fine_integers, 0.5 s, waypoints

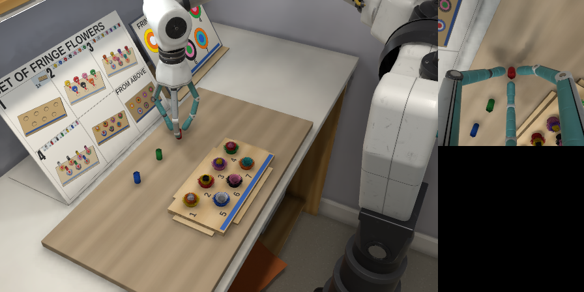R 542 -76 52, 0 0 -100, -100 -5 0, 23, tips 0 -18 199, 16 9 199, -16 9 200. Base. Camera 10 626 756, 38 -65 -66, -86 -51 0
54188,-7562,5151,-22792,21620,5,2305,0,-1775,19900,1561,886,19929,-1568,898,19952,0,0,0

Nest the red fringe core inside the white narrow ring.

54201,-7592,5050,-22791,21619,-7,1432,0,-1375,19900,1161,686,19929,-1168,698,19952,-1,-1,0
